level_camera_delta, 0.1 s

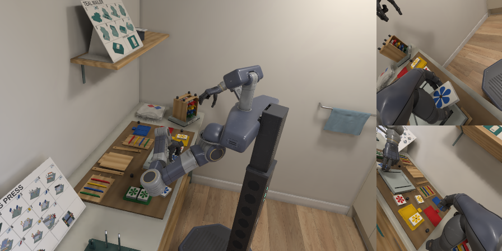R 198 748 1687, -25 96 -7, -94 -26 -23, 77, tips 15 1 124, 24 93 125, 6 93 125, -10 40 66, -22 39 60. L 3 922 1286, 0 100 0, -50 0 -86, 45, tips 15 -16 124, 24 -76 125, 7 -76 125, -10 -43 56, -22 -41 51. Base. Camera 1024, 5 48 88, 100 -9 0

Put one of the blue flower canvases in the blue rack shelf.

R498498495501500500500t500500500i500499500m500500500r500500499l500500499 L498500496501500500485t501486498i499507499m500507498r500500500l500500500 B502494493
